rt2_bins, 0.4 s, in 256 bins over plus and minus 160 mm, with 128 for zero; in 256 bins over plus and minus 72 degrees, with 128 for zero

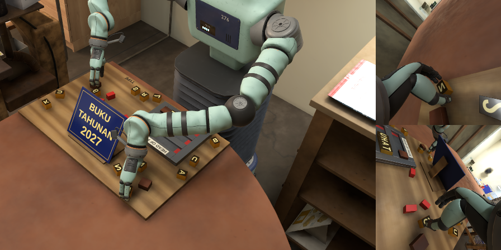R 429 -270 838, 1 0 -100, 87 50 1, 42, tips 13 12 105, 17 67 106, 4 67 105. L 666 125 781, 0 0 -100, -86 -52 0, 42, tips 13 -12 105, 18 -67 105, 4 -67 105. Base. Camera 1137 648 1771, -58 -41 -71, -64 76 9

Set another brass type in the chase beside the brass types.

0 128 128 128 128 128 128 120 128 128 128 128 128 128 128 128 128 129 128 127 128 128 128 152 128 123 128 128 132 128 128 132 128 128 128 128
